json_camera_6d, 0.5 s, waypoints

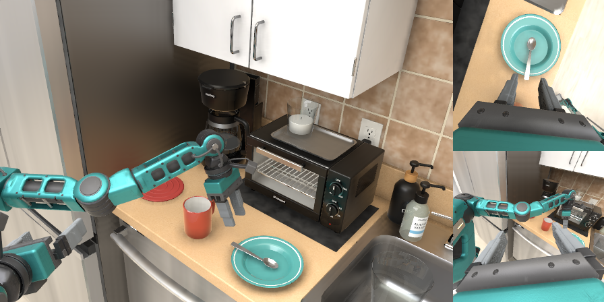R -304 147 770, 10 -26 96, 95 -26 -17, 94. L 20 169 1142, 29 91 31, -51 42 -75, 43. Camera 838, 3 -87 -50
{"right": {"position": [-0.304, 0.147, 0.770], "rotation": [-0.293, -0.929, -0.224, 0.950, -0.258, -0.173], "gripper": 0.094}, "left": {"position": [0.020, 0.169, 1.142], "rotation": [0.811, -0.055, -0.582, -0.510, 0.422, -0.750], "gripper": 0.043}}

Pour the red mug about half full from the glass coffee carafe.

{"right": {"position": [-0.304, 0.147, 0.770], "rotation": [-0.294, -0.929, -0.224, 0.950, -0.259, -0.174], "gripper": 0.094}, "left": {"position": [0.010, 0.138, 1.157], "rotation": [0.856, -0.113, -0.504, -0.394, 0.487, -0.779], "gripper": 0.043}}
